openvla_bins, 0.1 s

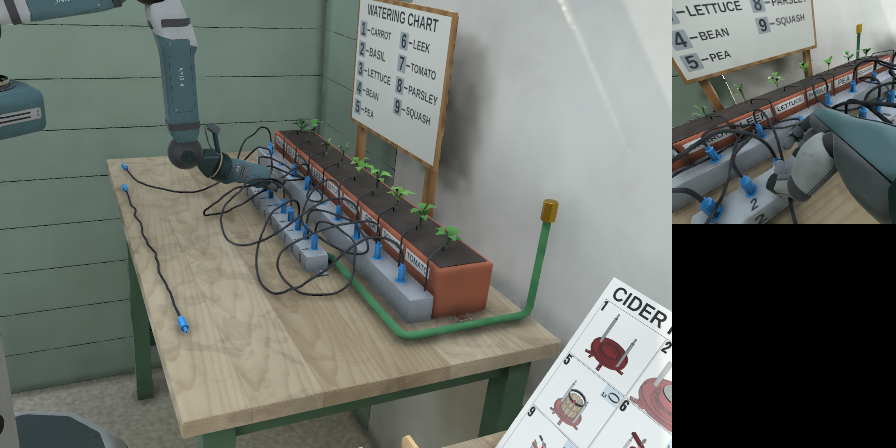R -162 -95 1563, 29 25 92, 92 21 -34, 11, tips 17 28 107, 17 66 108, 7 43 72. Base. Camera 1427, 6 -92 -39

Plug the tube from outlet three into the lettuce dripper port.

128 110 118 128 131 129 27 128 128 128 128 127 128 128 128 128 128 128 128
